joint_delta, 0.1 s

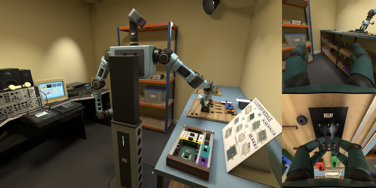R joints 13 49 -12 65 55 -64 -103, 478 -524 903, 25 0 -97, 1 100 0, 17, tips 19 -16 131, 19 17 131, -19 16 131, -19 -16 131. L joints -9 35 -79 38 48 96 88, 206 260 847, 83 -54 10, -55 -84 4, 112, tips 19 66 131, 19 -66 131, -19 -66 131, -19 66 131. Torso joints 881. Base. Camera -933 -528 1401, 86 42 -28, 43 -90 -2

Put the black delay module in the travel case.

R500500500500500500500490t500505500i500495500m500496501r500505500
